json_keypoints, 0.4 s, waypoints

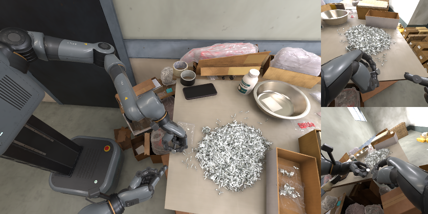R 592 -90 54, 10 92 -37, 99 -11 0, 0, tips 35 77 95, 29 107 123, 6 40 65, -13 38 60. L 678 -12 21, -7 -57 -82, -95 -22 23, 0, tips 18 -34 107, 25 -54 109, 6 -45 64, -14 -43 56. Camera 687 -201 605, -13 56 -82, 99 13 -7
{"right": {"points": [580.6, -200.6, 98.3, 582.5, -88.8, 53.5, 602.4, -90.9, 53.5], "thumb": [35.4, 76.9, 94.5], "index": [29.1, 106.7, 123.1], "middle": [5.6, 39.9, 64.9], "ring": [-13.0, 37.6, 59.7]}, "left": {"points": [685.5, 56.6, 119.0, 668.1, -14.5, 23.4, 687.1, -10.0, 18.7], "thumb": [17.5, -33.6, 107.4], "index": [24.5, -53.5, 108.8], "middle": [5.6, -45.1, 63.7], "ring": [-13.6, -43.2, 56.1]}}

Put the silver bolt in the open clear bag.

{"right": {"points": [580.5, -200.7, 98.3, 582.4, -88.9, 53.5, 602.3, -91.1, 53.6], "thumb": [35.6, 76.8, 94.5], "index": [29.2, 110.6, 120.8], "middle": [5.6, 39.9, 64.8], "ring": [-12.8, 37.2, 59.7]}, "left": {"points": [684.9, 56.0, 115.6, 667.6, -15.0, 19.9, 686.5, -10.5, 15.3], "thumb": [19.3, -39.2, 105.7], "index": [24.5, -47.7, 105.1], "middle": [5.6, -45.1, 63.6], "ring": [-13.5, -43.2, 56.0]}}
